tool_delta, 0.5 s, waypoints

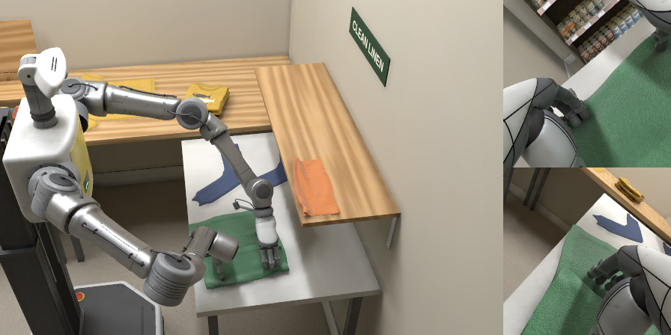R -114 1415 1192, -1 100 6, -15 -6 99, 104, tips 7 -22 128, 24 116 133, 7 117 134, -11 114 131. L 47 1413 1210, 7 100 4, -19 -3 98, 74, tips 11 -6 132, 24 -97 133, 6 -96 133, -11 -87 131. Base. Camera 2194, 0 64 76, 100 0 0

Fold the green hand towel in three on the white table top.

R500508501499500500500t500503501i500496501m500496501r500500500 L500509501499500500529t498512502i500475497m501473499r500478500 B500500500
